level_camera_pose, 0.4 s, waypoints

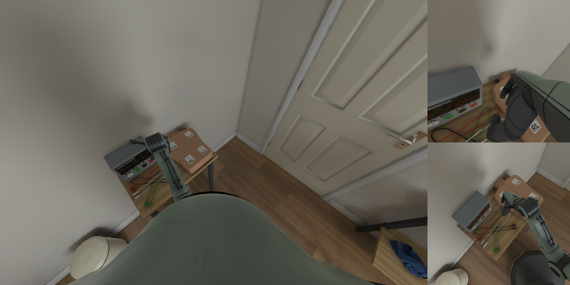R -327 684 443, -38 92 -10, 9 15 98, 27, tips 22 23 129, 22 86 131, 8 52 90, -13 48 80. Base. Camera 909, 0 80 60, 100 0 0
R418671361462592490509515598027t500500500i500500500m500500500r500500500 B500500500

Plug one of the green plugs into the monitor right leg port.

R412678345472590467465522591010t501512500i502488500m500500499
